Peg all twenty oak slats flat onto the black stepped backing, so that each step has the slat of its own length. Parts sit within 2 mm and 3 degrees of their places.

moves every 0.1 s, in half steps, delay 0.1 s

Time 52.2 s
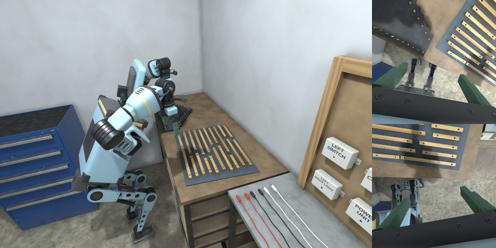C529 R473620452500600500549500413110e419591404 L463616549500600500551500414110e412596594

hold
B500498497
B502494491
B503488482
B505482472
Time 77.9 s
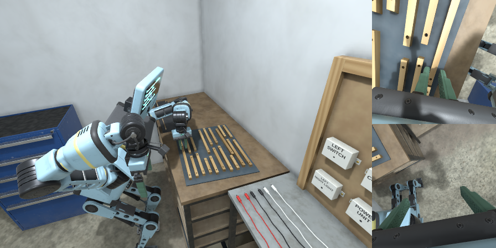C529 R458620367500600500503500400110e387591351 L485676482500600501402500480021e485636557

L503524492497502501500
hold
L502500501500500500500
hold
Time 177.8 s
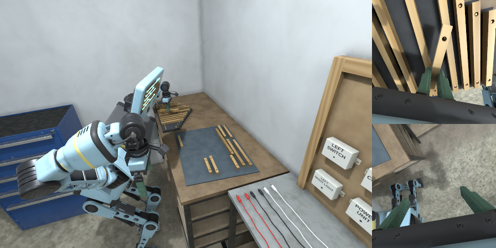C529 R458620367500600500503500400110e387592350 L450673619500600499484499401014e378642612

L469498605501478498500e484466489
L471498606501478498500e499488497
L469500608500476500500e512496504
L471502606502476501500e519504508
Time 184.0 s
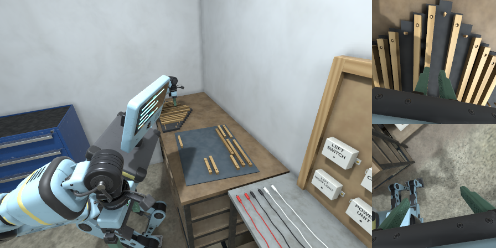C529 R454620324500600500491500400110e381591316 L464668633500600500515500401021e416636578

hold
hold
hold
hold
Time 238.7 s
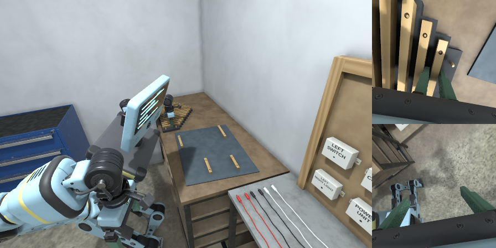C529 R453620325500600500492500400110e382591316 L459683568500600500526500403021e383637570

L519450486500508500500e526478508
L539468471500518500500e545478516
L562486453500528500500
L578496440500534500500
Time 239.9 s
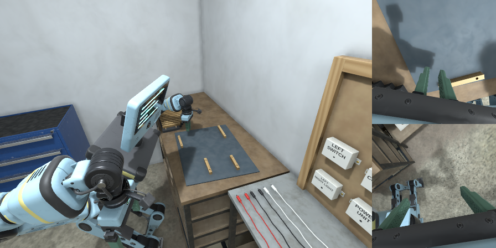C529 R454620325500600500492500400110e382591316 L494674530500600501463500407021e441648577

L527500394498538499500e603504452
L519500392500540500500e595490451
L516500389500540500500e585468447
L513500390500538500500e577458444
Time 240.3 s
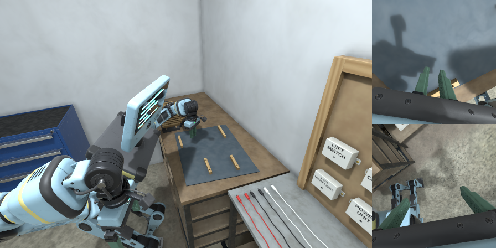C529 R454620325500600500491500400110e382592316 L501674507500600500438500422021e464649568

L515500391498538499500e573456436
L519500392498540499500e570456430
L528500393499540502500e569466421
L536500396499538502500e566482415
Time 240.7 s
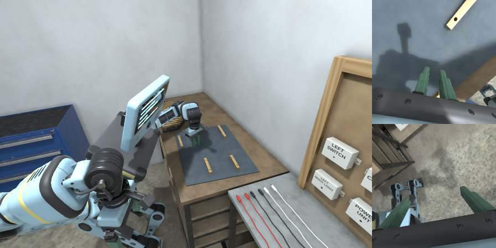C529 R454620325500600500491500400110e382592316 L504674483500600501418501443021e481640553

L542500397498538499500e560488410
L544502401498538499500e549478412
L540512414498534499500e538482424
L533524435498526499500e525498442
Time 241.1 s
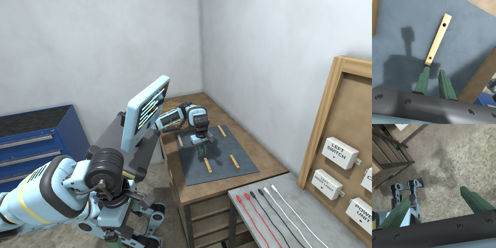C529 R454620325500600500492500400110e382591316 L513674461500600501405500469021e494635534

L522536462498516499500
L512536482498508499500
L505524493
L501508498
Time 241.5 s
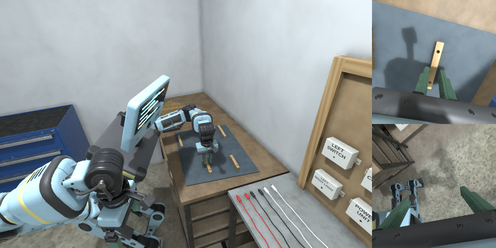C529 R454620325500600500492500400110e382591316 L518680451500600500401500483021e498636525

hold
hold
L501508498
L501518496499500502500
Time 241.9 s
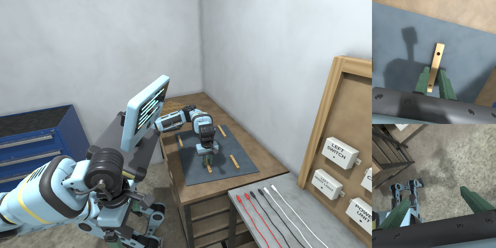C529 R453620325500600500491500400110e382591316 L518682451501600500401501483021e499637525

L499526497
L500530500
L500520500
L500508500
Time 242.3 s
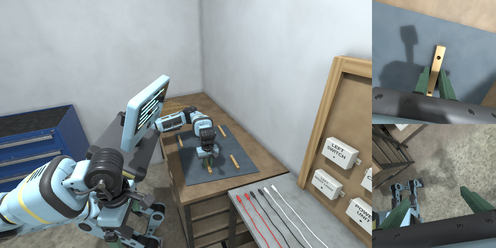C529 R453620325500600500492500400110e382591316 L518687451500600500401500483021e499640525

hold
hold
L500500500500500500479
hold
hold
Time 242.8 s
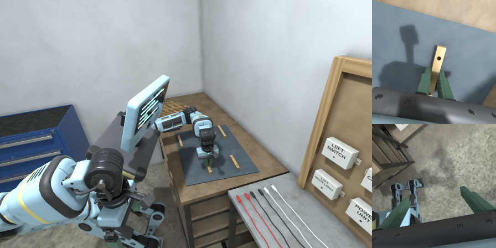C529 R453620325500600500492500400110e382591316 L518687451500600500401500483014e499641525

hold
L500486500
L500458500
L495438511500496500500
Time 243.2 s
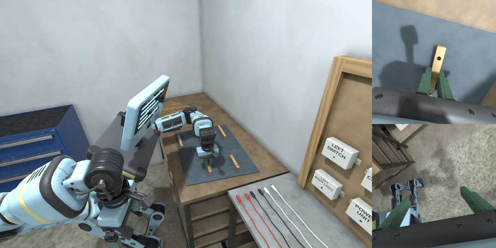C529 R454620325500600500492500400110e382592316 L518683451500600500401500483014e499639525

L485438529500488500500
L471454553502478501500e474472548
L459478576502468501500e464484570
L453496589500462500500e454498585
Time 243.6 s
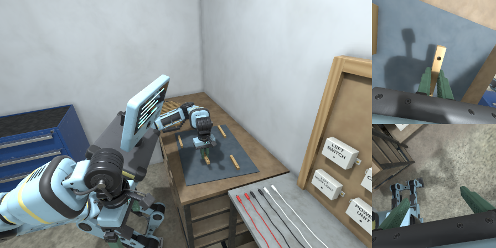C529 R453620325500600500492500400110e382591316 L514673459500600500404500471014e496634530

L452502594500460500500e447508587
L452498594500460500500e438506586
L454502595502460501500e430504583
L459502595502462501500
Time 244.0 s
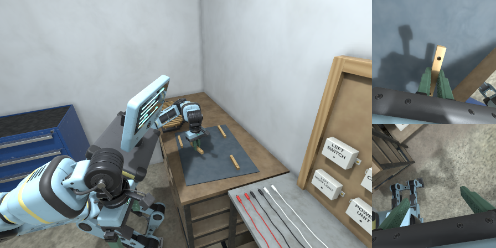C529 R454620325500600500491500400110e382592316 L502674481501600500419500441014e480635554

L465500597499462502500
L470500600499460502500
L474500601502460501500
L477500601502462501500
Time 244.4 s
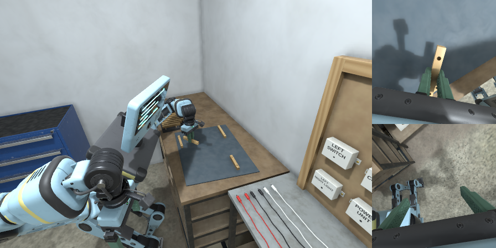C529 R453620325500600500491500400110e382592316 L496674500500600499437499422014e466638566

L477500601502462501500
L472500600500462500500
L469500598501460498500
L461500595503460499500
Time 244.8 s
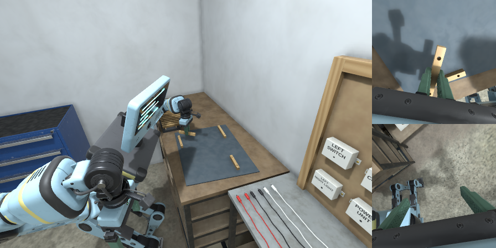C529 R454620325500600500492500400110e382592316 L490674522500600499462499408014e444643576

L454500592502462501500
L446500589500462500500
L440500583500460500500
L432500577500460500500e392510491
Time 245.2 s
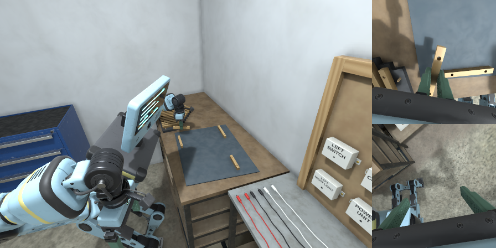C529 R453620325500600500492500400110e382592316 L477674544501600499495500400014e416649579

L428500572500462500500e383492483
L430504563502466501500e383476475
L439508550502470501500e400466470
L457512534500478500500e424470472
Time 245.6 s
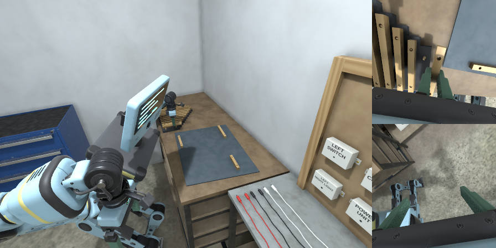C529 R453620325500600500492500400110e382591316 L464674556500600500518500402014e397647576

L478516518500488500500e455478481
L490514508e478488490
hold
hold
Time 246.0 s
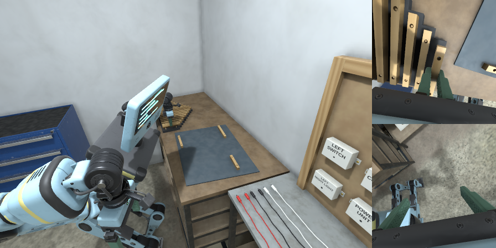C529 R454620325500600500491500400110e382592316 L459677560500600500526500403014e385642572

L500500500
hold
L502504501
L502514501e497492498
L502520501e491488496
L500518500e492484494
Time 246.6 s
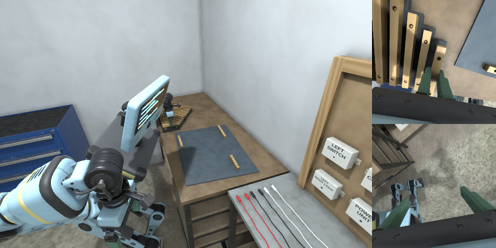C529 R453620325500600500492500400110e382591316 L459678560500600500526500403014e385641571

L500518500e493490495
L500524500e491494496
L500522500
hold
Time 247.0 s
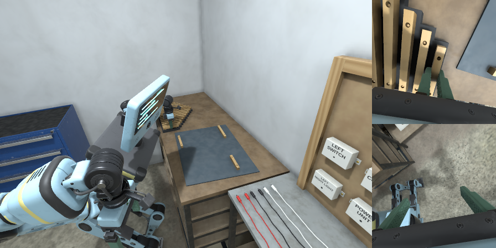C529 R453620325500600500492500400110e382591316 L459684560500600500526500403014e383639570

L500504500
hold
hold
L500504500500500500510
L500504500500500500507
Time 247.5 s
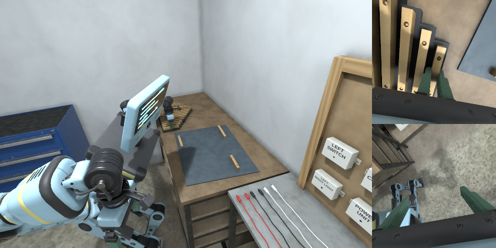C529 R453620325500600500492500400110e382591316 L459684560500600500526500403016e383639570

hold
hold
L500488500
L500458500
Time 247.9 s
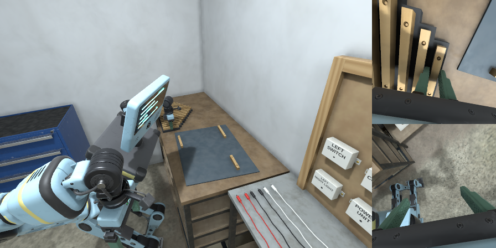C529 R453620325500600500492500400110e382591316 L459683560500600500526500403021e383639570

L509444494500496500500e515472503
L526456479500490500500e534470511
L547474460500482500500e562484523
L567490442500474500500e592498532
